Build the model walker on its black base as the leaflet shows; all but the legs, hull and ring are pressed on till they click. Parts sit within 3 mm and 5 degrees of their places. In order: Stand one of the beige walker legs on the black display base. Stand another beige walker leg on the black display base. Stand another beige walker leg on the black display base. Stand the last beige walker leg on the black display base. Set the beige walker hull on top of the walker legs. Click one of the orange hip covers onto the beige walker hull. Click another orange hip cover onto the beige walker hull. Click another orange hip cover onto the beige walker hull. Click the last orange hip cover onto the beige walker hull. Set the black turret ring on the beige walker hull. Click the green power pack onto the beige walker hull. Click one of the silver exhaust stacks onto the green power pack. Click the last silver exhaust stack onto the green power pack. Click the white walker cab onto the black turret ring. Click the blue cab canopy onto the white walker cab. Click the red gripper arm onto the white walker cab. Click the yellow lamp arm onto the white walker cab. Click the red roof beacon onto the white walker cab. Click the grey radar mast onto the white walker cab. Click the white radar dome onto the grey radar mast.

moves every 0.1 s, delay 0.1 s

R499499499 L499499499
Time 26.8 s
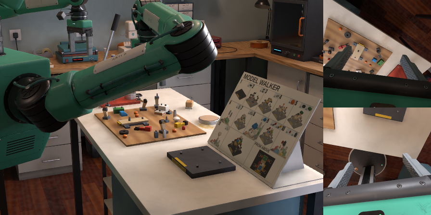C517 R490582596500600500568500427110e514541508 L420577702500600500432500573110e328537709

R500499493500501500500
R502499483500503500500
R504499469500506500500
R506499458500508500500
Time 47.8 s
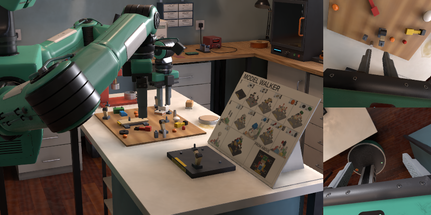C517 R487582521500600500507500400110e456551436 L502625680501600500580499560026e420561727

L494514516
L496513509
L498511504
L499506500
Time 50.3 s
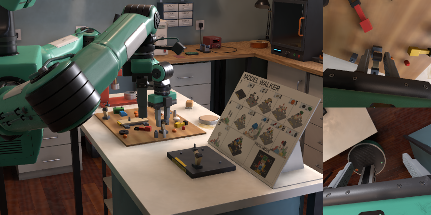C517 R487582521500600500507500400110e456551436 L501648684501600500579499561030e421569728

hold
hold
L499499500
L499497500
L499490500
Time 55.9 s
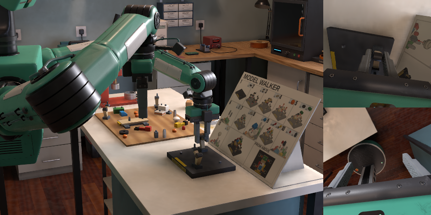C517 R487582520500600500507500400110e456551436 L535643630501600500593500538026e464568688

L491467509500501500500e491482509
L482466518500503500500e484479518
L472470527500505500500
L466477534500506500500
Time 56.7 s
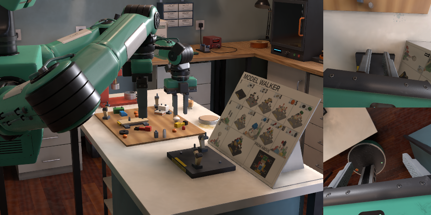C517 R487582521500600500507500400110e456551436 L513624653501600500597499523026e441558713

L461492539500508500500e458502531
L462494539500508500500e457505529
L462496538500508501500e457507526
L461497538500508501500e454507524
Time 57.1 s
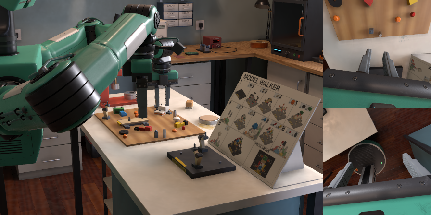C517 R487582521500600500507500400110e456551436 L497621670501600500599499512026e422560726

L461498538500508500500
L462498538500508500500
L462499538500508501500
L462499538501507501500
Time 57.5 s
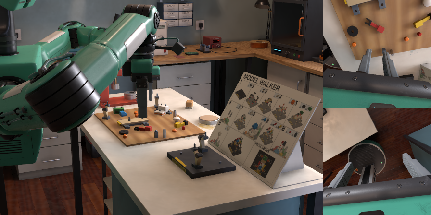C517 R487582521500600500507500400110e456551436 L481621686501600499600499499026e400565735

L462500538501507500500
L462501538500508500500
L462502538500508500500
L462503537500508500500
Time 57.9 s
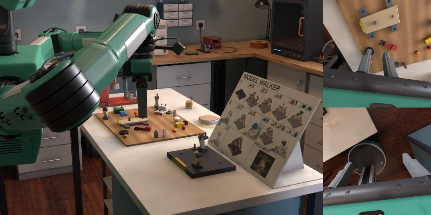C517 R487582521500600500507500400110e456551436 L465622703501600499599499488026e378574738

L463503537501508501500
L464505537501507501500
L465506535500507500500
L468507531500506500500
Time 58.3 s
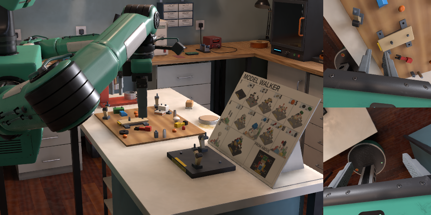C517 R487582521500600500507500400110e456551436 L449624719501600499597499477026e358582736

L472508527501505500500e472518491
L478510522501504500500e477516493
L484512515
L489513509
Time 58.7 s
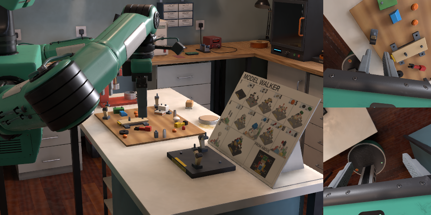C517 R487582521500600500507500400110e456550436 L440629729501600500596499471026e347588733

L495511504
L498507500
L500503499
hold
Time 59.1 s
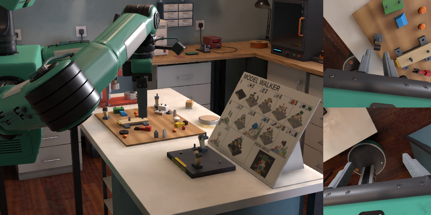C517 R487582521500600500507500400110e456550436 L439632730501600500596499471026e346589733

hold
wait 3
L500498498
L500498497
L499499498
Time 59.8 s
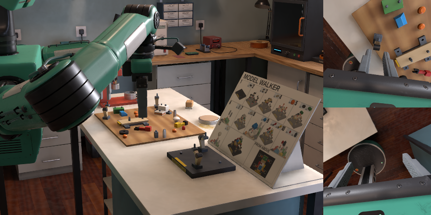C517 R487582521500600500507500400110e456550436 L439632730501600500596499471026e346589733

hold
hold
L499506499500500500504
L498513499
L498520499
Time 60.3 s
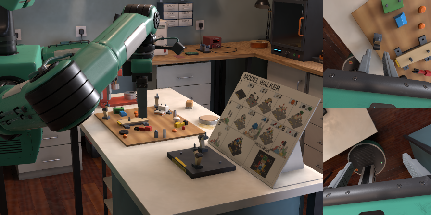C517 R487582521500600500507500400110e456550436 L439634730501600500596499471030e345589733

L499524499
L499524499
L500520499
L500514500
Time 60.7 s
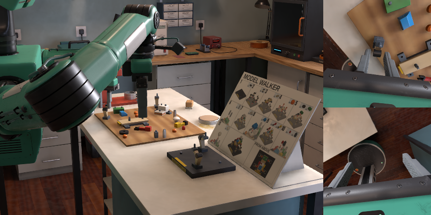C517 R487582521500600500507500400110e456550436 L439644730501600500596499471030e345588733

L499508500
hold
L499500499
hold
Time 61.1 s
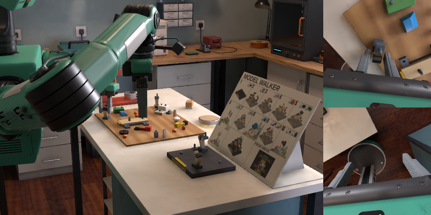C517 R487582521500600500507500400110e456550436 L439648730501600500596499471030e345588733

hold
L499499499500500500470
hold
hold
hold
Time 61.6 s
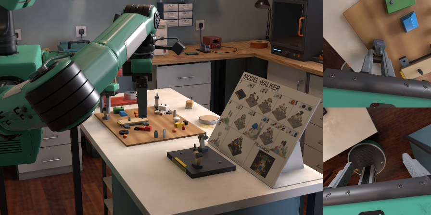C517 R487582521500600500507500400110e456550436 L439648730501600500596499471017e345588733

L500494498
L502485496
L508477489500499500500
L516474480500498500500
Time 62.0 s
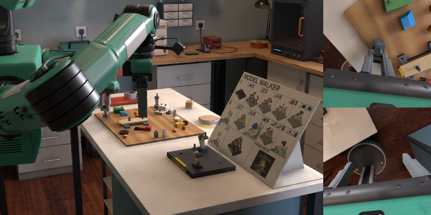C517 R487582521500600500507500400110e456550436 L440643728501600500596499472017e347587733

L523475472500496500500
L528476466500495500500
L531478462500494500500
L531481461500494500500
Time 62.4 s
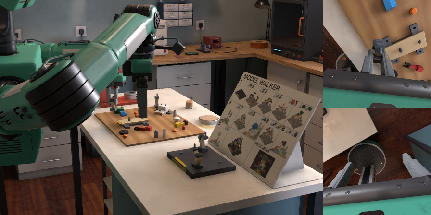C517 R487582521500600500507500400110e456550436 L452633714501600500598500479017e361581737

L532483460499494500500
L532485459499494500500e549476502
L533486459500494500500e551473499
L533486460500494500500
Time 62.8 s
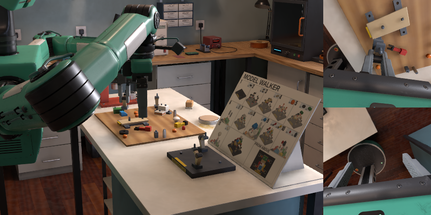C517 R487582521500600500507500400110e456551436 L466626697500600500599500488017e382571738

L533488460500494500500
L533489459500494500500
L533490459500494499500e552480485
L533491459499494499500e550481482
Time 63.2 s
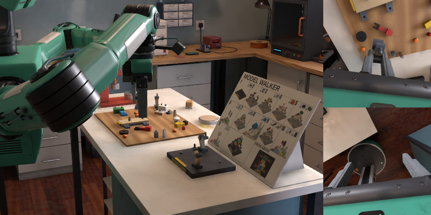C517 R487582521500600500507500400110e456550436 L481622679500600500600500497017e405563733

L533492459500494500500e550483479
L533493459500494500500e549486476
L533493459500494499500e547488474
L533494459499494499500e545490472
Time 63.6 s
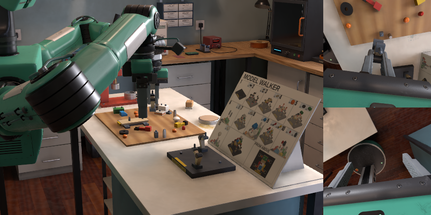C517 R487582521500600500507500400110e456551436 L495619661500600500600500506017e426556723

L533495459499494499500e544492469
L534496459500494500500e543493466
L534497460500494500500e541495464
L534498459500494499500e539497462
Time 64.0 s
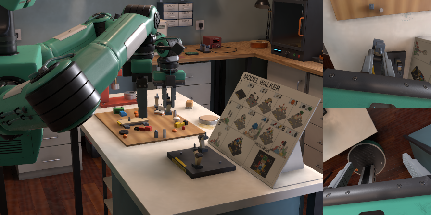C517 R487582521500600500507500400110e456550436 L510617644499600500599501515017e444552708

L533500459500494499500e537500460
L533501460500494499500e535502459
L533503460500494499500e533506458
L533505460500494499500e532508455
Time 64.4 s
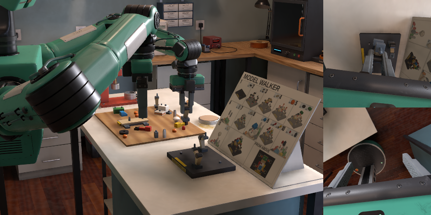C517 R487582520500600500507500400110e456550436 L525618626500600500597500524017e459553691

L533509461500494499500e529508453
L533511461500494499500
L531515463500494499500
L528520467499494499500
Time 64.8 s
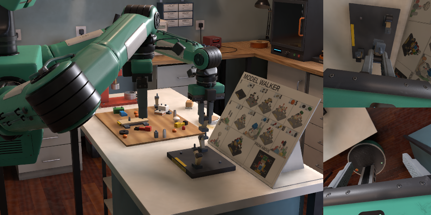C517 R487582520500600500507500400110e456550436 L539623608500600500594500533017e470558670

L524524473499495499500
L518526480e513521467
L511525487500499499500e509516475
L505522494
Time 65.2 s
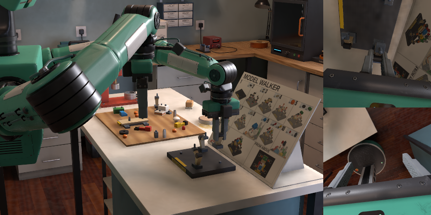C517 R487582520500600500507500400110e456550436 L547634598500600500593500537017e475566657

L502517499
L500513501
L500508501
L499505501
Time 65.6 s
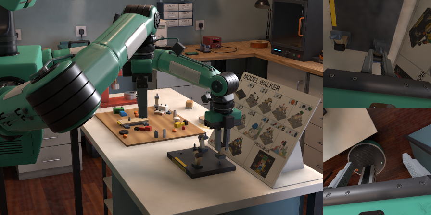C517 R487582521500600500507500400110e456550436 L548640598500600500593500537017e476569655

L499503501
hold
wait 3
L498498501
L498498502
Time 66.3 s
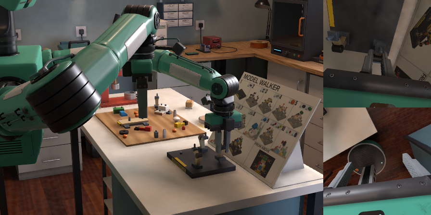C517 R487582520500600500507500400110e456550436 L549641598500600500593500537017e476570655

hold
L498499501
hold
hold
L499499501
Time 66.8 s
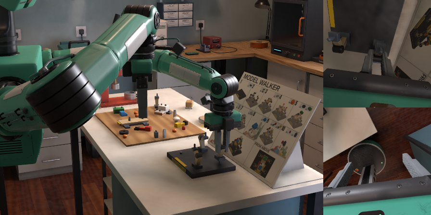C517 R487582520500600500507500400110e456550436 L548641598500600500593500537017e476570656

L499501501
L499504501
L499505501
L499504501
L499503501
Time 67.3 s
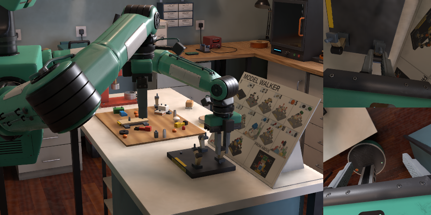C517 R487582520500600500507500400110e456550436 L548643598500600500593500537017e476571656

L499504501
L499504501
L499503501500499500500
hold
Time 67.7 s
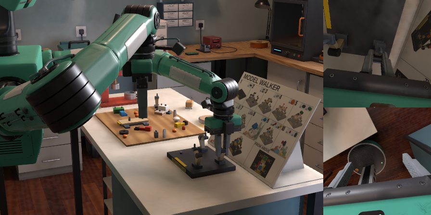C517 R487582520500600500507500400110e456550436 L549645598500600500593500538017e476572656

hold
hold
L498501501500500500510
L498502501500500500509
hold
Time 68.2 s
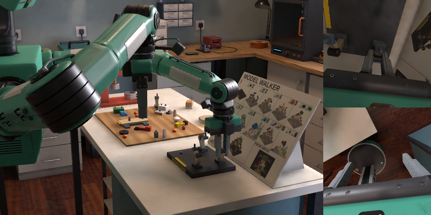C517 R487582520500600500507500400110e456550436 L548645598500600500593500538027e476573656

L499499500
L499492500
L499483501
L497473506e498485503
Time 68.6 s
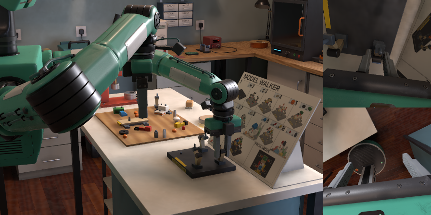C517 R487582520500600500507500400110e456550436 L549644598500600500592500538026e476571656

L494467514e495480512
L491467526500501500500e492481523
L487471538500502500500e488483534
L485476546500503500500e484485540
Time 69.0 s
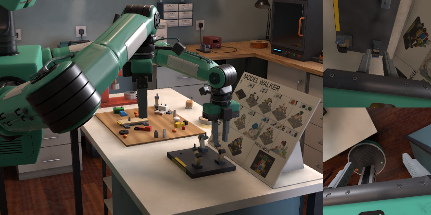C517 R487582520500600501507501400110e456550436 L546631606500600500593500537026e472562666

L484481549e482488541
L483485550500502501500e480491540
L483486551500503501500e479494539
L483488552500503500500e478496538
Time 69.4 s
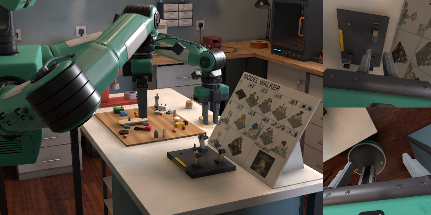C517 R487582520500600501507500400110e456551436 L540624627500600500594500534026e464557685

L483489552500503500500e476498537
L483490552e476497533
L483491551500502501500e475499531
L483493552500503500500e475501530
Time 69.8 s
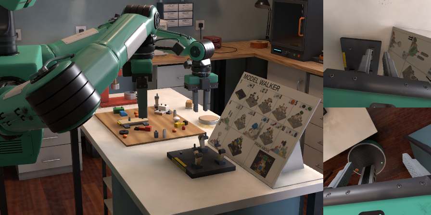C517 R487582520500600500507500400110e456551436 L533619649501600500595500530026e452556700

L483494552500503500500e473501529
L483494552500502500500e474502526
L483494552500502500500e474503524
L483495552500503500500e474505523
